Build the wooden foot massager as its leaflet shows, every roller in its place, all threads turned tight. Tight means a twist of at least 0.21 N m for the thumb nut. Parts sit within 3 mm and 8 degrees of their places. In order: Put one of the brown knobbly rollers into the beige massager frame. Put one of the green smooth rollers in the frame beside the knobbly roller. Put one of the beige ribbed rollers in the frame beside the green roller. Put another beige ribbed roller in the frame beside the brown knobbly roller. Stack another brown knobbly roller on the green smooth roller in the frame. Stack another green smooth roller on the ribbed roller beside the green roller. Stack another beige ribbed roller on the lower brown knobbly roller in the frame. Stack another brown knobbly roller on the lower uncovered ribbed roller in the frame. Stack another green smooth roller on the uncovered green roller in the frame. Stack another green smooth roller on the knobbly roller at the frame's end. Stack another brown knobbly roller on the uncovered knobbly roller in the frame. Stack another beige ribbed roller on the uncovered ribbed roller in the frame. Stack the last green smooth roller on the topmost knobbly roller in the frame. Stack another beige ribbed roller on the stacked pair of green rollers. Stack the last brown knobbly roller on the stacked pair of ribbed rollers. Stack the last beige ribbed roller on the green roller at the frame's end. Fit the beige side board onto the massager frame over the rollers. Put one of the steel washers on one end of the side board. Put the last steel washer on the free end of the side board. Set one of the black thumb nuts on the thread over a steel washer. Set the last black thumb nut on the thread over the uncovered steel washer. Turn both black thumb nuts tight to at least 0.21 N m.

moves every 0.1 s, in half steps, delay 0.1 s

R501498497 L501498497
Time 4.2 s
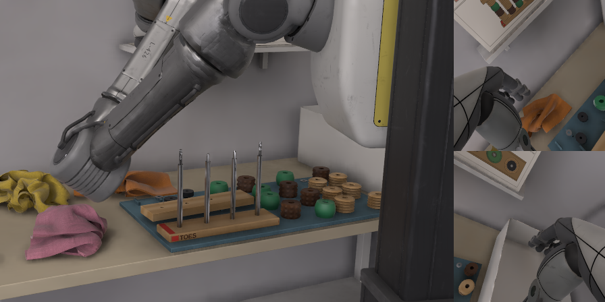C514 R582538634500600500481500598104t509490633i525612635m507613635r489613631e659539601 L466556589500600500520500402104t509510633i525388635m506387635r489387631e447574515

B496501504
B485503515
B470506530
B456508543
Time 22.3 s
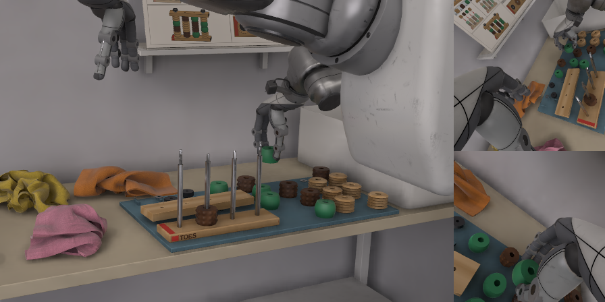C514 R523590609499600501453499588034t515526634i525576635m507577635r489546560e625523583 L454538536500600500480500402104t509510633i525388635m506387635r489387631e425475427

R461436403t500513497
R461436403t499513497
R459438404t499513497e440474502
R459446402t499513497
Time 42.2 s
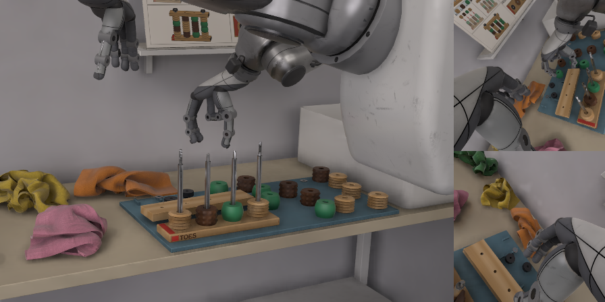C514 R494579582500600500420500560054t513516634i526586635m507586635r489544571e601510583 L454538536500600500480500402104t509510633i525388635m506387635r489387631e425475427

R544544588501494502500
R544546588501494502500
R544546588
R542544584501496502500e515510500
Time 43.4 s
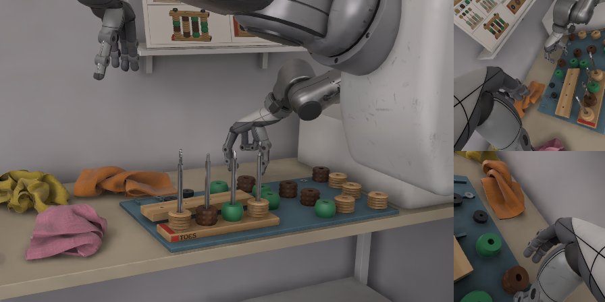C514 R513604624500600500415500552054t513515634i526586635m507586635r489544571e612518583 L454538536500600500480500402104t509510633i525388635m506387635r489387631e425475427

R501518497t501503500i500497500m500496500
R500538496t501507500i500493500m500493500
R500540496t502510501i500490500m500490500
R501528497t502510501i500489500m500490500
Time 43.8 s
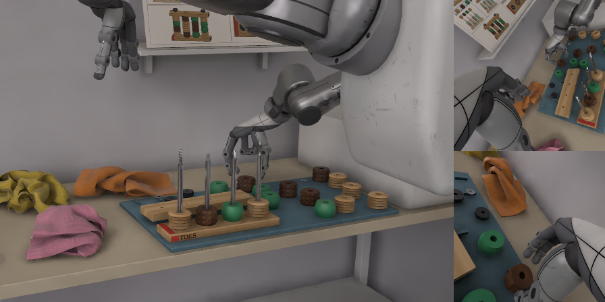C514 R513608623500600500415500553048t513518634i526582635m506582635r489544571e611521583 L454538536500600500480500402104t509510633i525388635m506387635r489387631e425475427

R504514498t501504500i500495500m500495500
Rt500501500i499500500m500499500
Rt500507498i499498499m500497498r500500499
Rt501513497i499495499m500494498r500500497
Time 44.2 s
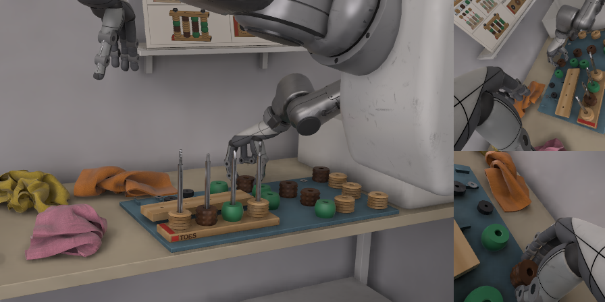C514 R512612623500600500415500553036t514524635i526575636m507576636r489544571e610524582 L454538536500600500480500402104t509510633i525388635m506387635r489387631e425475427

R502500499t501516496i499492498m500492497
R500494496t501515497r500500497
R500468478500506500500t501515496i499492498m500491497r500500497
R497440458500512500500t501515497m500491498r500500497
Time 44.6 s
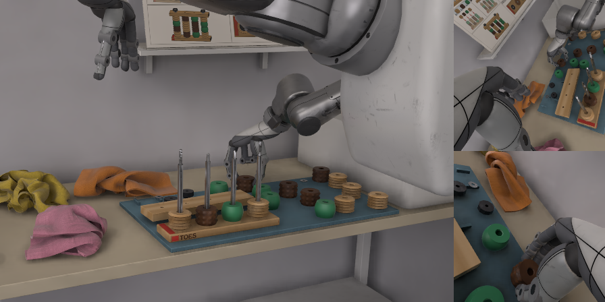C514 R512611623500600500415500553034t514525634i526575635m507576635r489544567e610524582 L454538536500600500480500402104t509510633i525388635m506387635r489387631e425475427

R494428435500518500500t501516497r500500497e520474507
R491428417500522500500t501516497r500501497e513476505
R490430411500524500500t501516496r500501497e502482504
R490432411500524500500t501516496r500501497e494482502
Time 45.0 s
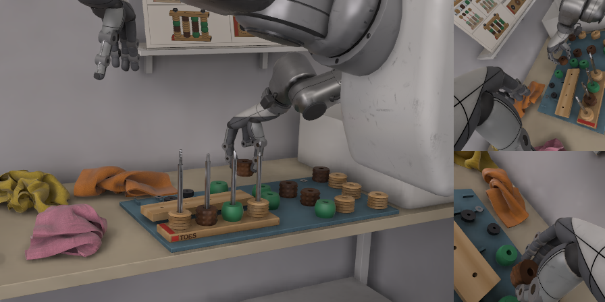C514 R510597609500600501423499564034t514525634i526574635m507576636r489544563e615520583 L455538536500600500480500402104t509510633i525388635m506387635r489387631e425476427

R489432411498524501500t501516496r500501498e479478502
R490434409497524499500t501516496
R490432409499522498500t501516496r500502499
R489434407499522498500t501516496
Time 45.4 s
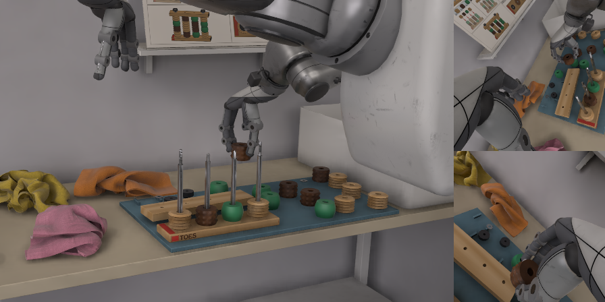C514 R508583590499600500436499577034t514525634i526574635m507576636r489546561e613516584 L454538536500600500480500402104t509510633i525388635m506387635r489387631e425475427

R488440405499524498500t501516497
R491448406499524498500t501516497i499493499e436480492
R491468417499518498500t501516496e440484491
R492488436499512498500t501516496
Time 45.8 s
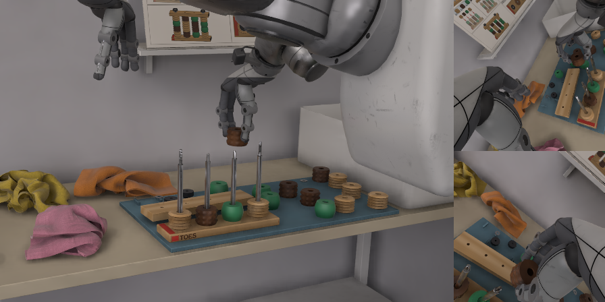C514 R505572572499600501449499586034t514525634i526575635m507576636r489547560e604512583 L454538536500600500480500402104t509510633i525388635m506387635r489387631e425476427

R497498462t501516496
Rt500515496m500491497
Rt500515496
Rt500515496
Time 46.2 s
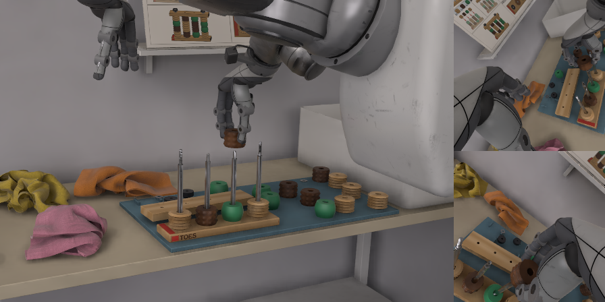C514 R504571565500600501452499588034t514525634i526575635m507576636r489547560e597512582 L454538536500600500480500402104t509510633i525388635m506387635r489387631e425476427

R504500498t500516496
R503516497t500516497
R503532497t500516497
R504534498t500516497
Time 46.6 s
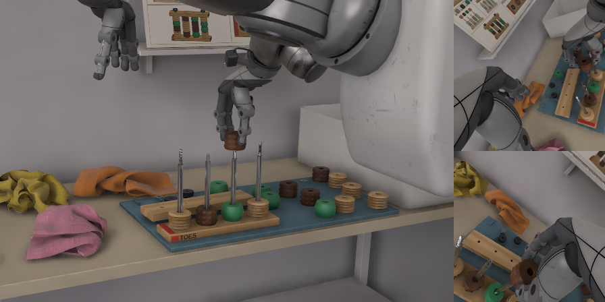C514 R505574565500600500452500588034t514525634i526574635m507576636r489547560e597513582 L454538536500600500480500402104t509510633i525388635m506387635r489387631e425476427

R503532501t500516496
R502554499t500516496
R504580498t500516496e498550490
R504590498t500515496e497550488
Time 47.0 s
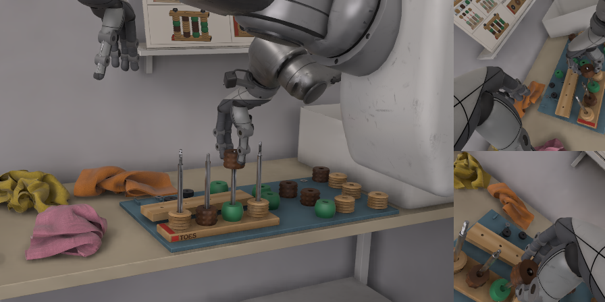C514 R505584565500600500452500588034t514525634i526574635m507576636r489547560e597519581 L454538536500600500480500402104t509510633i525388635m506387635r489387631e425476427

R502580499t500515496
R504548498t500516496
R504516498t500516497
Rt500516497
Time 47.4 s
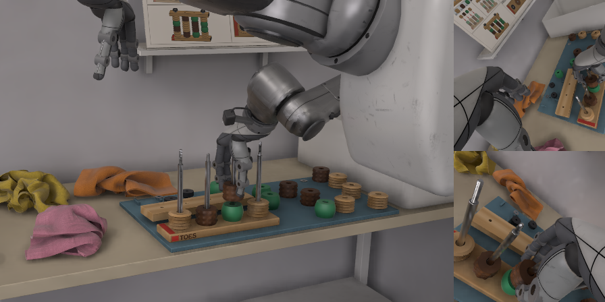C514 R505598565500600500452500588034t514525634i526574635m507576636r489547560e597528578 L454538536500600500480500402104t509510633i525388635m506387635r489387631e425476427

Rt500516497
Rt500512498i499495499m500493498
R503498501t500504499i500498499m500498499
R503494501t500500499i500501500m500501500
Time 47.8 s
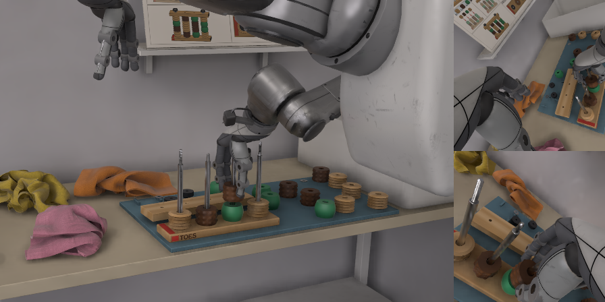C514 R505598565500600500452500588034t514525634i526574635m507576636r489547560e597529578 L454538536500600500480500402104t509510633i525388635m506387635r489387631e425476427

R504464498t500499500
R506430500500498500500i500501500m500501500
R522410506500490500500t500499500i500501500m500501500e528440521
R541412515500482500500t500498500i500503500m500503500e554430525
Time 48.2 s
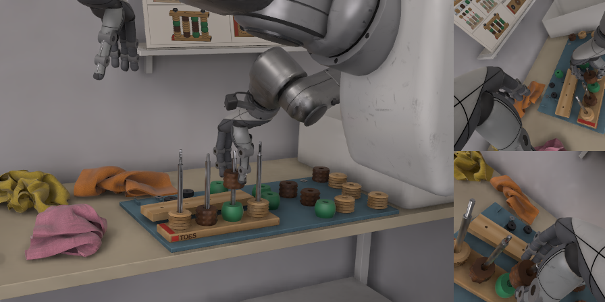C514 R505589565500600500451500587038t514523634i526577636m507578636r489547560e598525580 L454538536500600500480500402104t509510633i525388635m506387635r489387631e425475427

R563424526500478500500t499494500i499507500m500506500r500498503e584434525
R580446531499478498500t499492500i499509500m500508500r500497507e604448519
R589476536497478499500t499495500r500497507e615470510
R589504536497478499500r500499506e616484501
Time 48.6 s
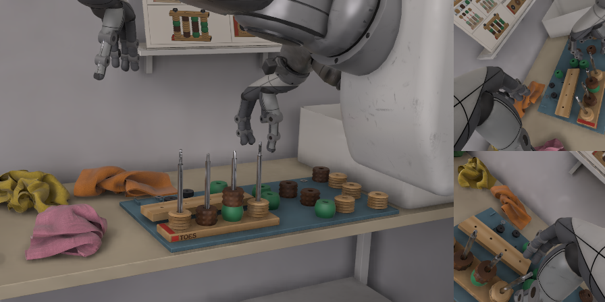C514 R519575571500600501438499579052t513516634i525585636m507585636r489544565e614512584 L455538536500600500480500402104t509510633i525388635m506387635r489387631e425475427

R584536534500478500500r500500504e605506492
R578556530500478500500r500500503e594520486
R574570527500480500500e588528482
R573572528500480500500e578524480
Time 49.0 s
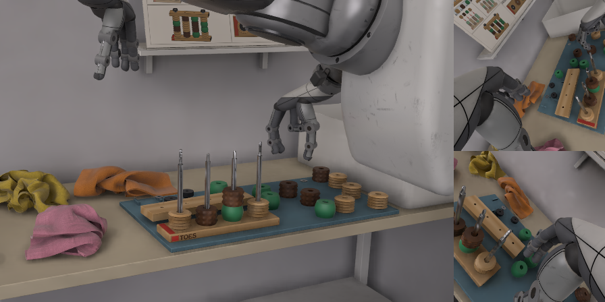C514 R535583578500600500427500568055t513515634i525586636m507586636r489544571e636512583 L455538536500600500480500402104t509510633i525388635m506387635r489387631e425475427

R571572529500478500500e571518479
R568570528498478501500
R557564522498484501500
R540554513500488500500
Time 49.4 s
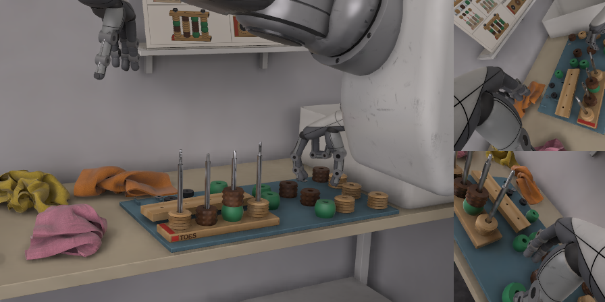C514 R549598584500600500417500556055t513515634i525586636m507587636r489544571e652516579 L455538536500600500480500402104t509510633i525388635m506387635r489387631e425475427

R520530507
hold
hold
hold
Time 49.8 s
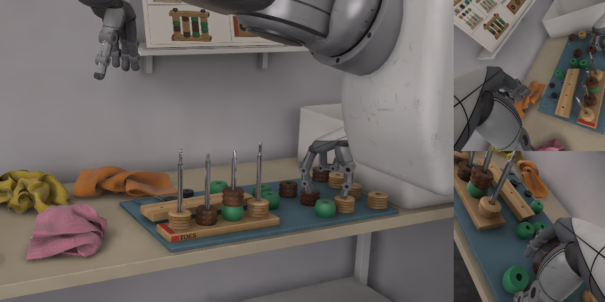C514 R553604585500600500415500553055t513515634i525586636m507587636r489544571e656519577 L455538536500600500480500402104t509510633i525388635m506387635r489387631e425476427

R501500497
hold
R502510499t501504500i500496500m500496500
R499526498t501507500i500493500m500492500
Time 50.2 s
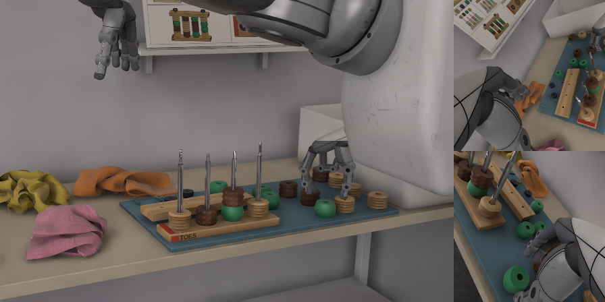C514 R553604585500600500415500553054t513516634i525586636m507586636r489544571e656519577 L455538536500600500480500402104t509510633i525388635m506387635r489387631e425476427

R499538498t502510500i500490500m500490500
R499534498t502510500i500490500
R502524499t501503500i500495500m500494500
Rt500500499i500499499m500498499
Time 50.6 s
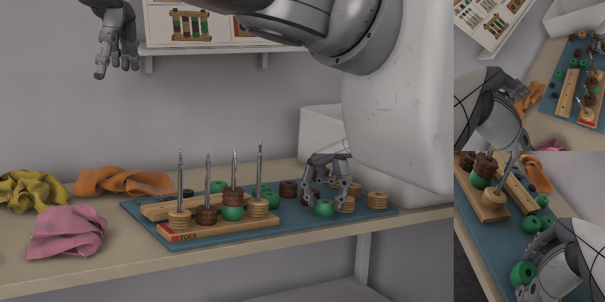C514 R552611585501600500415501553036t514524634i526576636m507577636r489544571e655524576 L455538536500600500480500402104t509510633i525388635m506387635r489387631e425476427

Rt500506498i500498499m500495498r500500499
Rt501513497i499495499m500494497r500500497
Rt501514497i499494499
Rt501510498i500496499r500500497
